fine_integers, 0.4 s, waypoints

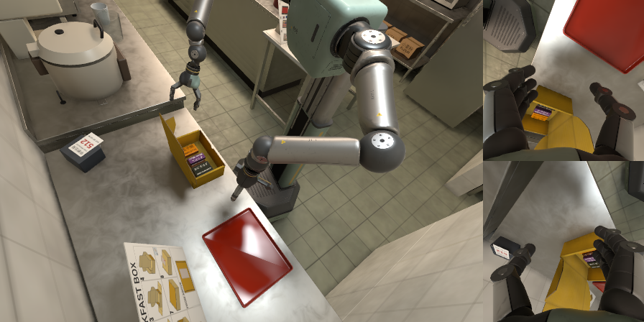R 553 -162 970, 33 17 -93, -90 35 -25, 95, tips 0 -56 145, 23 56 147, 0 57 146, -23 57 147. L 446 337 947, 7 -11 -99, 77 64 -2, 88, tips 0 53 145, 23 -52 147, 0 -52 147, -23 -51 147. Base. Camera 718 723 1780, -31 -49 -81, -93 35 15
55283,-16199,97015,-16047,22503,-703,9545,0,-5642,14516,2303,5617,14669,0,5673,14646,-2303,5749,14682,44612,33721,94747,12921,27424,-1076,8772,0,5341,14515,2303,-5174,14664,0,-5201,14671,-2303,-5127,14671,0,0,0

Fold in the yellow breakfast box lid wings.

57552,-11870,93447,-22531,16064,4265,9590,0,-5806,14517,2303,5595,14569,0,5513,14648,-2303,5622,14685,54633,31283,96488,9207,26033,-3452,6296,0,4275,14520,2303,-3750,14663,0,-3783,14670,-2303,-3753,14670,65,21,1
